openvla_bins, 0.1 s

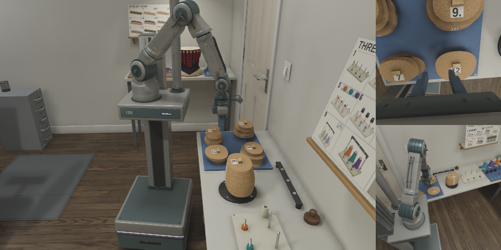R 166 9 1383, 2 91 42, 1 42 -91, 44. Base. Camera 740, -2 -91 -42

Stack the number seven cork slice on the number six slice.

126 125 146 128 128 128 102 128 128 128
